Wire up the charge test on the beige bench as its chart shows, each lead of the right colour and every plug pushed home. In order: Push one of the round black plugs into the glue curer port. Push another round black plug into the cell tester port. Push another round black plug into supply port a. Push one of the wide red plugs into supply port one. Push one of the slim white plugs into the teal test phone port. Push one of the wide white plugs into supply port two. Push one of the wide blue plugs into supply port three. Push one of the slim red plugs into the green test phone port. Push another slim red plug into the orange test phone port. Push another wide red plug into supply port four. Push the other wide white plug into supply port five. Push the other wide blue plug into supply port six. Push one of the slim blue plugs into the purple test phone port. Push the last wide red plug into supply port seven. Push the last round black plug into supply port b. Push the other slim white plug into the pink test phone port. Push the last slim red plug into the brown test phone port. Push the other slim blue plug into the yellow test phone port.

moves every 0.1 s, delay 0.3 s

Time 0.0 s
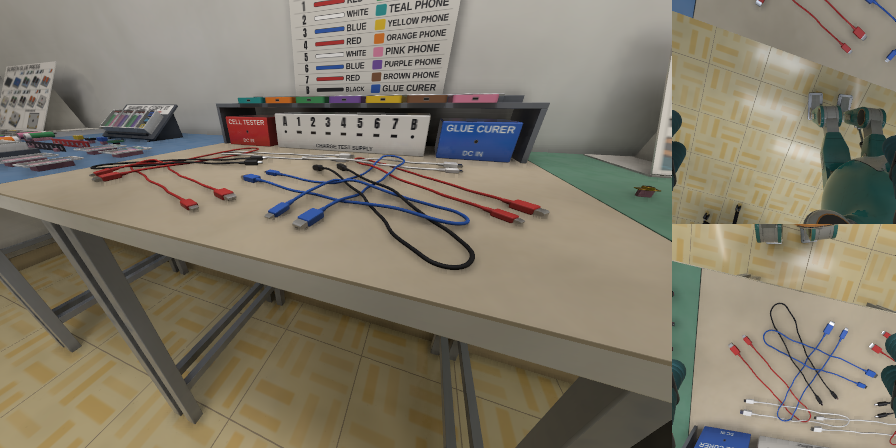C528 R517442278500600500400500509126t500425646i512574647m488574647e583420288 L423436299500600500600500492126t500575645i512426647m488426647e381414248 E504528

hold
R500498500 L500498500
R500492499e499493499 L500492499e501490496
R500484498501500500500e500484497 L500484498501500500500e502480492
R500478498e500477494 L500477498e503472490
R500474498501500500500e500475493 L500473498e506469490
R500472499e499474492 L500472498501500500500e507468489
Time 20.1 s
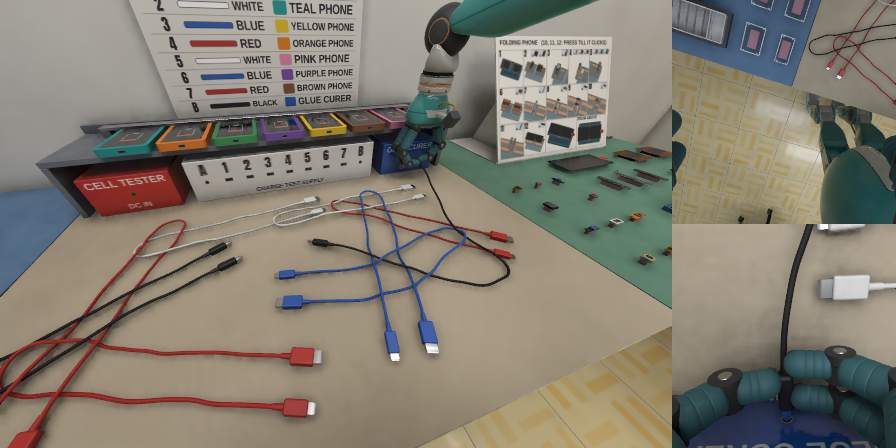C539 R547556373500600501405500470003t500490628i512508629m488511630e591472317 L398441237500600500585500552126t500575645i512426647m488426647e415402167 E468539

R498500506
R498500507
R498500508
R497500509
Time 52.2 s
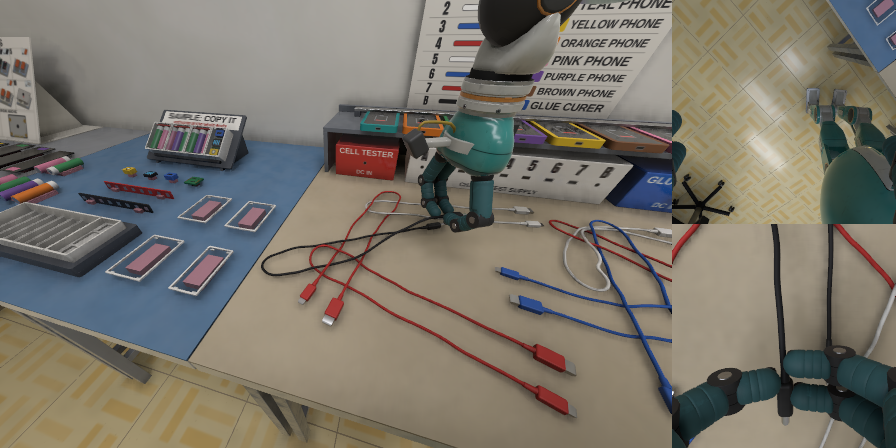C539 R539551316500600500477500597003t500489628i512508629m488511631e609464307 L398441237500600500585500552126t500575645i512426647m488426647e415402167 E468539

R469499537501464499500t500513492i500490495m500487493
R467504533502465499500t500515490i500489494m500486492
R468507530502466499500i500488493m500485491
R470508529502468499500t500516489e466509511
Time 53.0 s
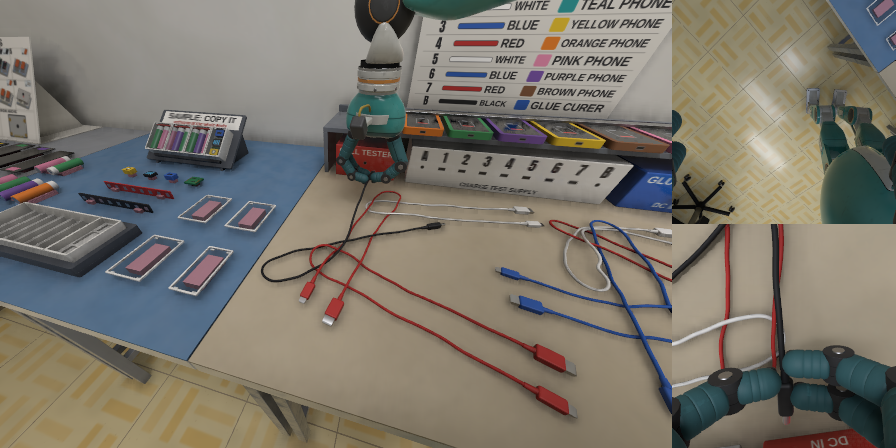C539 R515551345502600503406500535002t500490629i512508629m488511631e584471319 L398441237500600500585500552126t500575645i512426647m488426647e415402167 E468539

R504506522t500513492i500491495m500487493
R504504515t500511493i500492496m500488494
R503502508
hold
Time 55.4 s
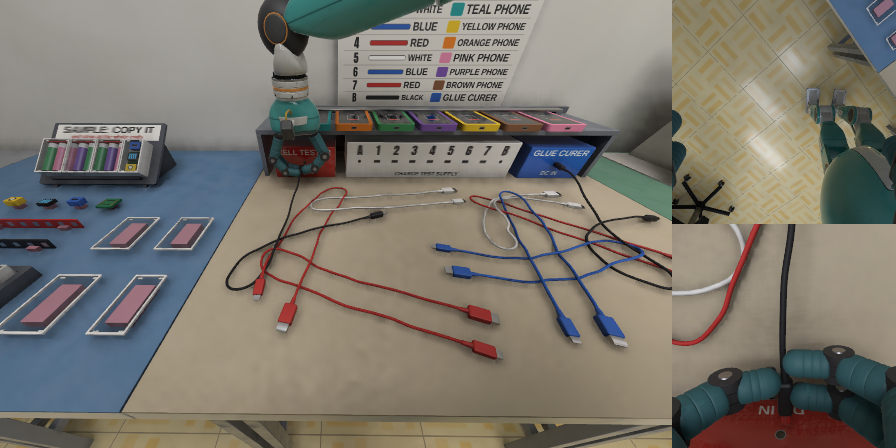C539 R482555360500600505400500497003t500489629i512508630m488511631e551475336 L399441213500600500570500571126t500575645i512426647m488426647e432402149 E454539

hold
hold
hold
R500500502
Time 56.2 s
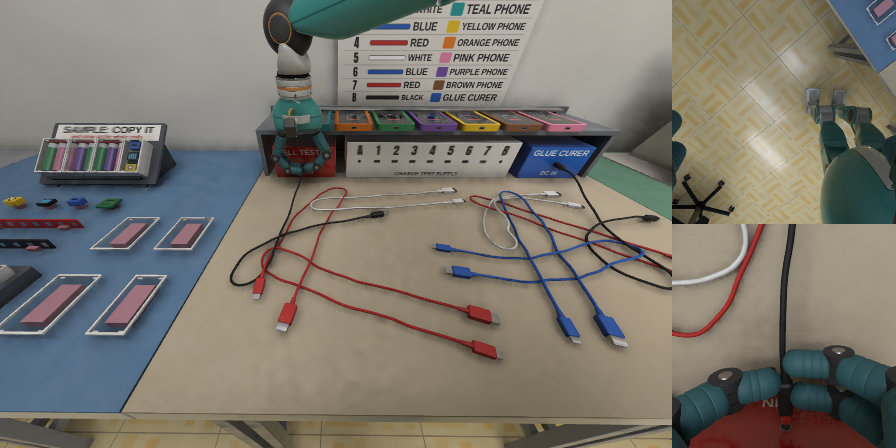C539 R483555362500600504400500498003t500489629i512508630m488511631e552475336 L399441213500600500570500571126t500575645i512426647m488426647e432402148 E454539

R500500504
R500500505t500512492i500491495m500487493
R500500506t500514491i500489494m500486492
R500500506t500515489i500488493m500485491
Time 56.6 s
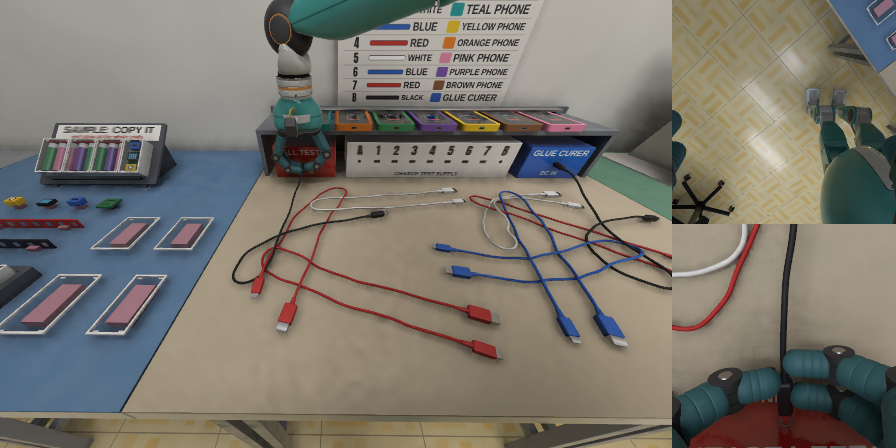C539 R483555364499600504400500498003t500489629i512508630m488511631e551475336 L399441213500600500570500571126t500575645i512426647m488426647e432402149 E454539

R500500507t500516489i500488492m500484491
R500499508
R500499509
R500500509
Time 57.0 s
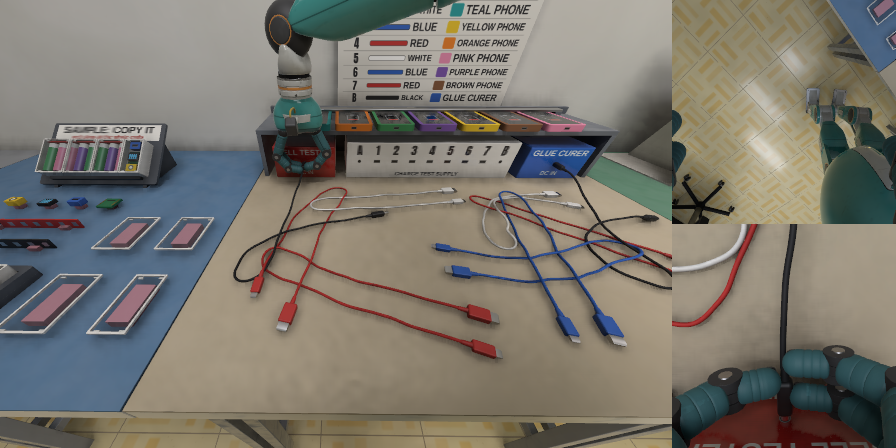C539 R483555365500600504400500498003t500489629i512508630m488511631e551476336 L399441213500600500570500571126t500575645i512426647m488426647e432402149 E454539

R500500509
hold
hold
hold
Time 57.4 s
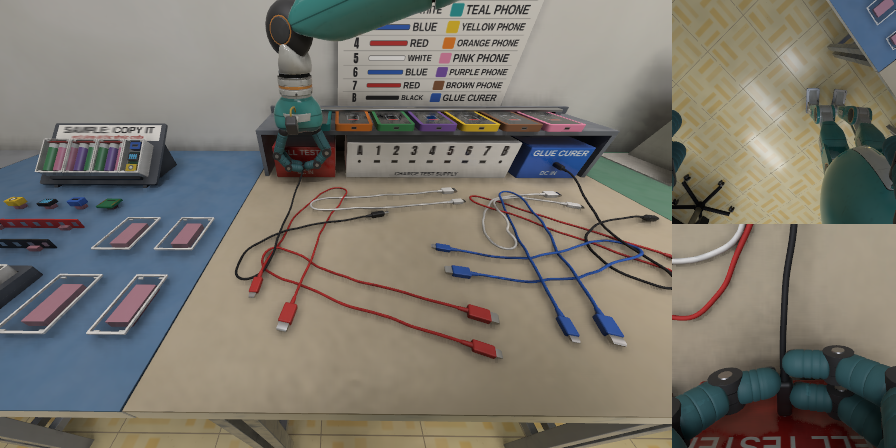C539 R483555366500600503400500498002t500489629i512507630m488510631e550476336 L399441213500600500570500571126t500575645i512426647m488426647e432402149 E454539

hold
R500500505t500515490i500489494m500486492
R500500501500500500500t500507494i500496497m500493495
Rt500498499i500504500m500501498
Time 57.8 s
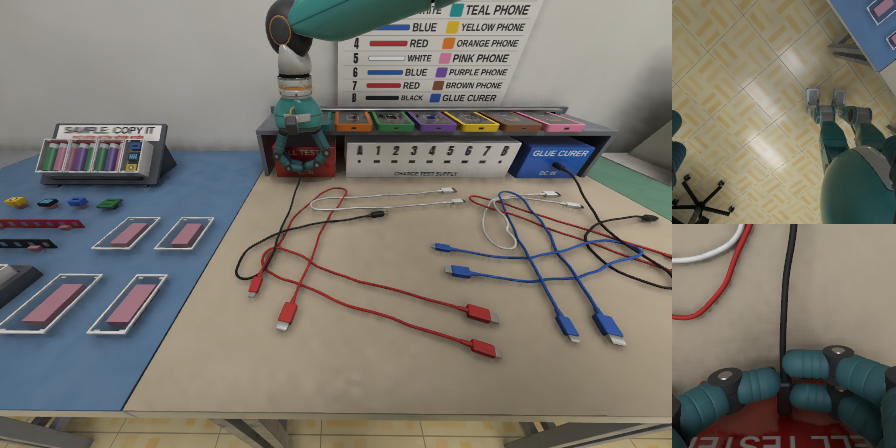C539 R483555366500600503400500498003t500489629i512507630m488510631e550476336 L399441213500600500570500571126t500575645i512426647m488426647e432402149 E454539

R500499500t500495500i500507500m500504499
R500493499t500495501i500508501m500505500
R500487495t500495501m500505500
R501485484t500495500i500505500m500505500
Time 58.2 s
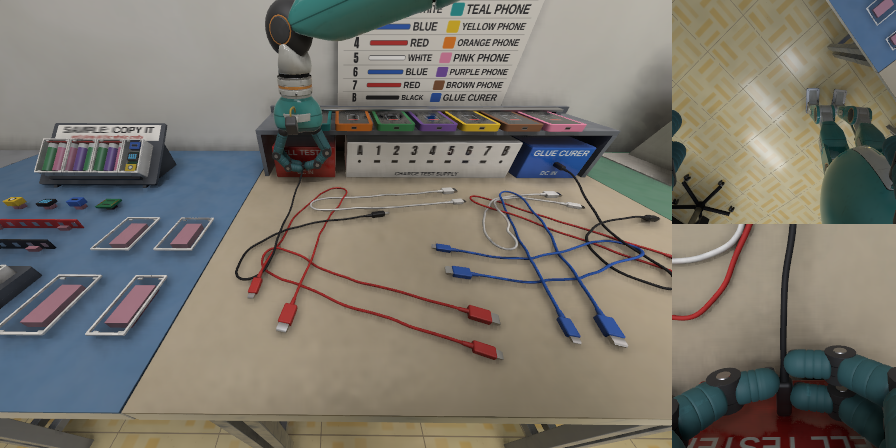C539 R483555366500600503400500498005t500488629i512509630m488511631e550476336 L399441213500600500570500571126t500575645i512426647m488426647e432402148 E454539

R503487475500503500500t500497500i500503500
R510490473500510500500
R518494475499518499500e520489501
R527498477499527500500
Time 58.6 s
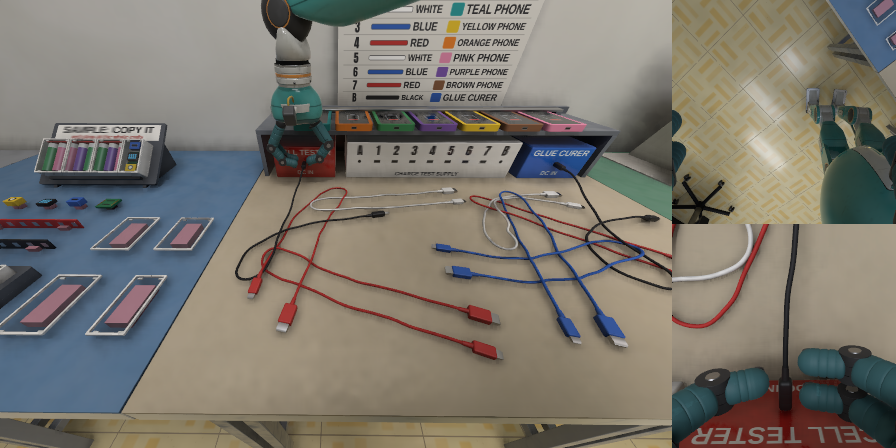C539 R483550361499600504400500498018t500482629i512517630m488517630e552473336 L399441213500600500570500571126t500575645i512426647m488426647e432402148 E454539

R533499479499534500500
R538500478498538500500
R540501477498540500500
R540503477499540500500
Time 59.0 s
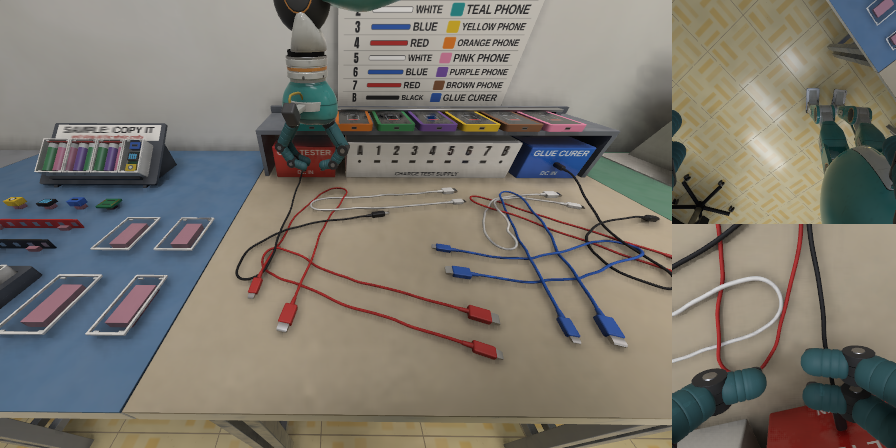C539 R492548350500600503405499530020t500481630i512518630m488518630e562469337 L399441213500600500570500571126t500575645i512426647m488426647e433402148 E454539

R537504479499539501500
R531504482499533501500
R526505485499527500500
R519504489499519500500
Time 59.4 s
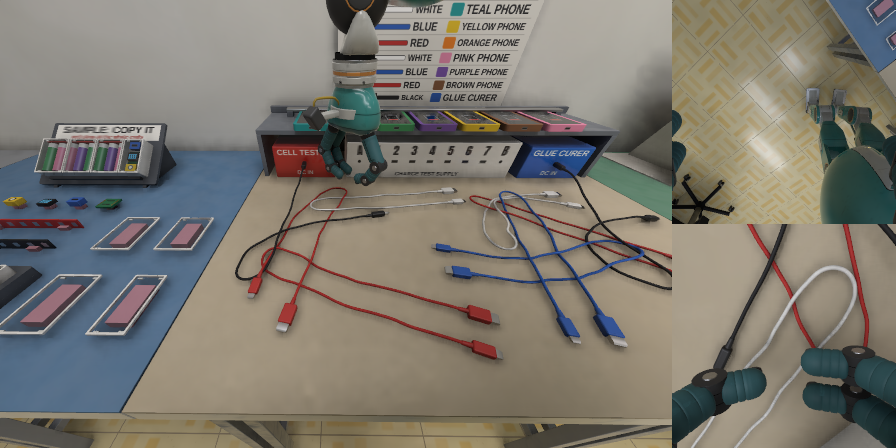C539 R509549340501600501438500578020t500481630i512518630m488518630e578465334 L399441213500600500570500571126t500575645i512426647m488426647e432402149 E454539

R512503493500513500500
R506501497500507500500
hold
hold
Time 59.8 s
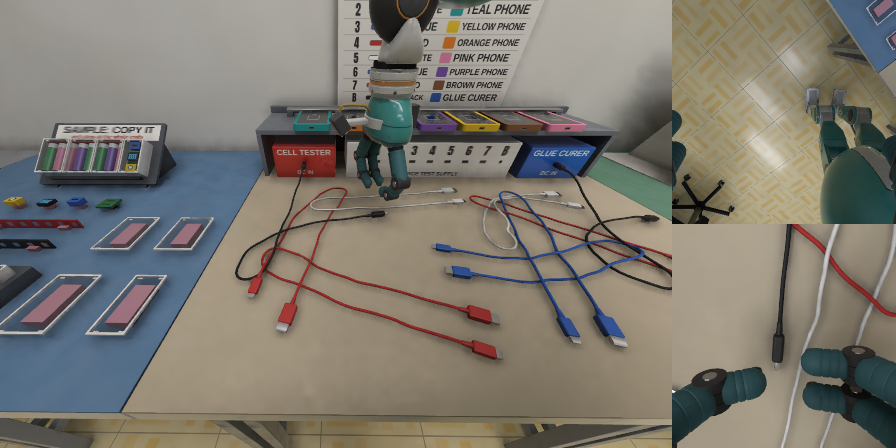C539 R519550334500600500470500595020t500481630i512518630m488518630e588462331 L399441213500600500570500571126t500575645i512426647m488426647e432402149 E454539

hold
R497506499502500501500
R494513498505501501500e493505503
R491519497507501502500
R489522498508501502500
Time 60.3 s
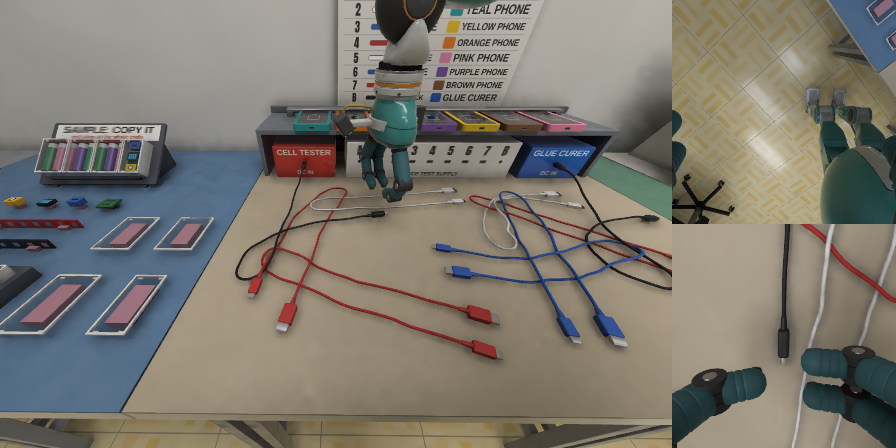C539 R520551334500600500473500596020t500481630i512518630m488518630e589462330 L399441213500600500570500571126t500575645i512426647m488426647e432402149 E454539

R493522497505501501500
R497516498503500501500
R500508497
R502503493
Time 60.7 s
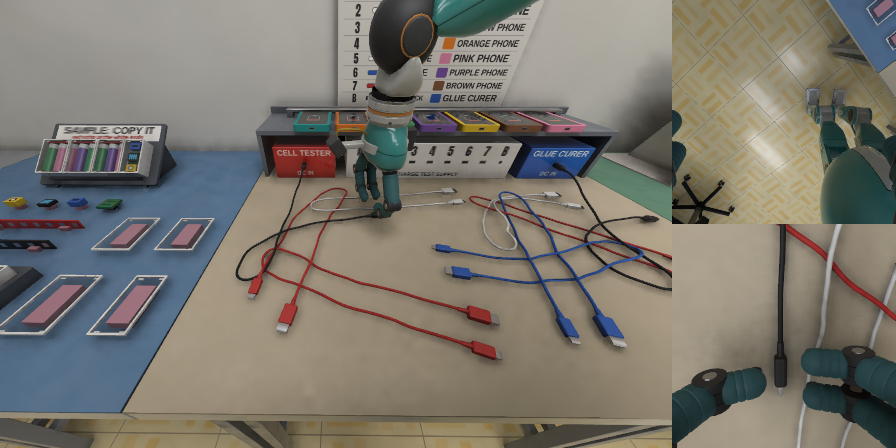C539 R517559333498600509475490596020t500481630i512518630m488518630e585467332 L399441213500600500570500571126t500575645i512426647m488426647e433402149 E454539

R503500491
R502500492
R501500496
R501500499499500500500
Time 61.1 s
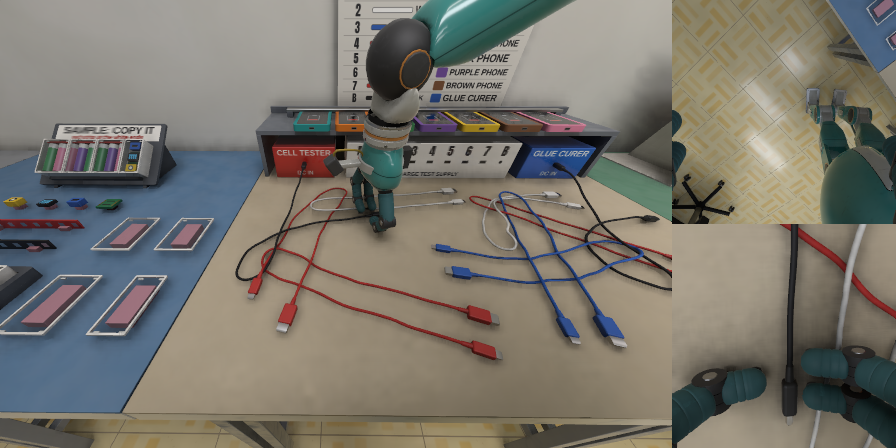C539 R516563331497599512475488596020t500481630i512518630m488518630e584470332 L399441213500600500570500571126t500575645i512426647m488426647e433402148 E454539

R502499503493500498500
R502498506488500497500
R500498505491500498500
hold
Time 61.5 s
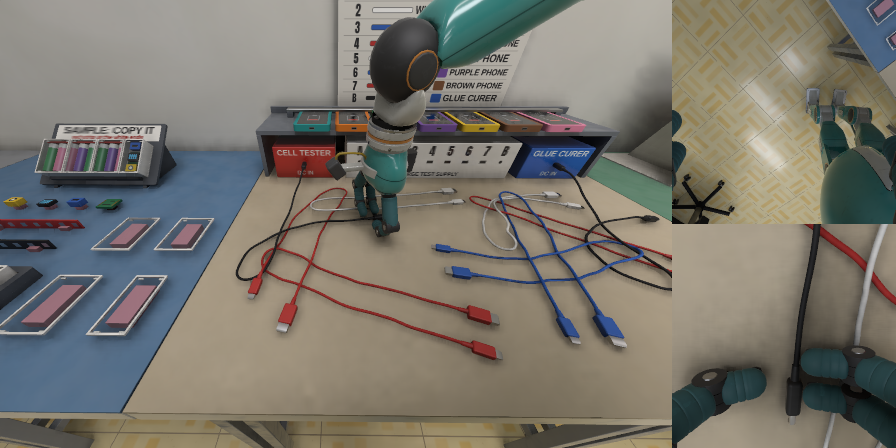C539 R517563329497599511475488596020t500481630i512518630m488518630e585470332 L399441213500600500570500571126t500575645i512426647m488426647e433402149 E454539

R500500500
hold
hold
hold
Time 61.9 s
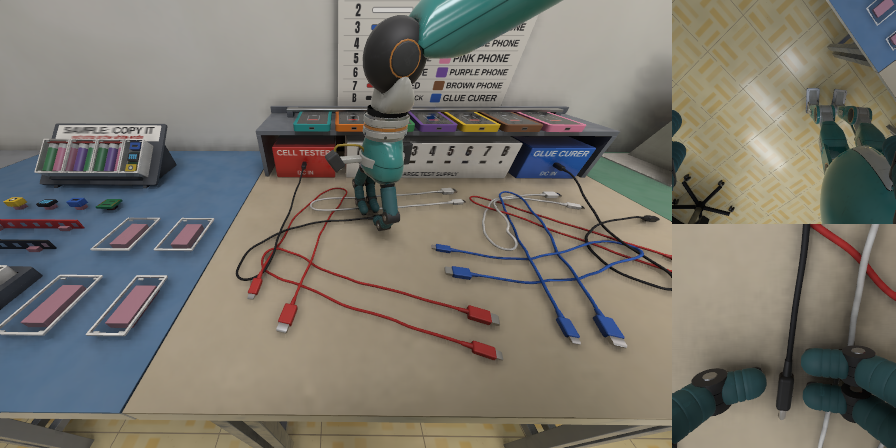C540 R517562330500600500475500597020t500481630i512518630m488518630e584469332 L399441213500600500570500571126t500575645i512426647m488426647e433402148 E454539

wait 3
R501502501500503500500
R501504501500506500500
R500505501500507500500
R499504501500507500500
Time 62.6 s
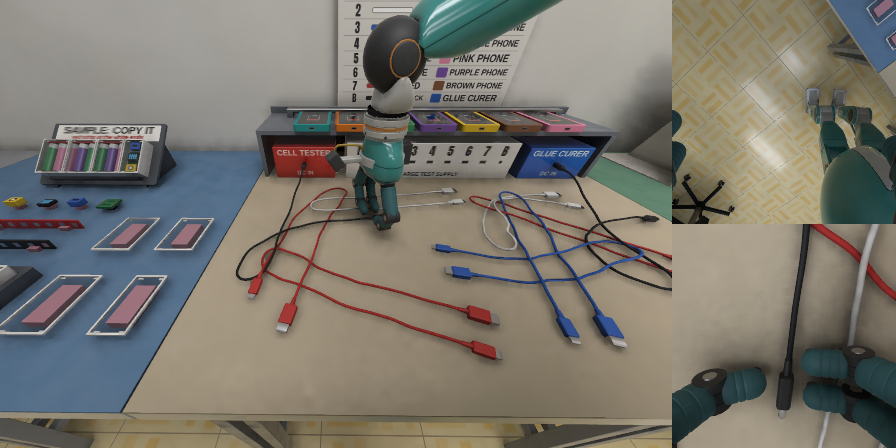C539 R518562330500600500475500597020t500481630i512518630m488518630e584469332 L399441213500600500570500571126t500575645i512426647m488426647e433402149 E454539

R500502501
hold
hold
Rt500505500i500496500m500495500
